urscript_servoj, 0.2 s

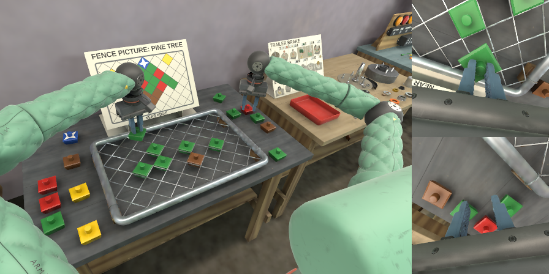R joints 94 78 -81 109 95 -101 81, 662 -546 106, 0 1 -100, 76 65 0, 36. L joints 110 17 -104 87 -71 84 -116, 809 -80 121, 0 1 -100, 5 100 1, 16. Torso joints 471. Base. Camera 143 245 710, 53 -55 -65, -67 -73 7
servoj([1.6320, 1.3654, -1.4063, 1.8991, 1.6565, -1.7701, 1.4068]) # right
rq_move(171) # right
servoj([1.9258, 0.2961, -1.8087, 1.5152, -1.2308, 1.4655, -2.0293]) # left
rq_move(217) # left
set_torso([0.471])
set_base([0.000, 0.000, 0.0000])

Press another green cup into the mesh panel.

servoj([1.6199, 1.4111, -1.3995, 1.8509, 1.6331, -1.7718, 1.4054]) # right
servoj([1.9155, 0.2308, -1.7864, 1.5076, -1.2333, 1.4571, -2.0634]) # left
rq_move(254) # left
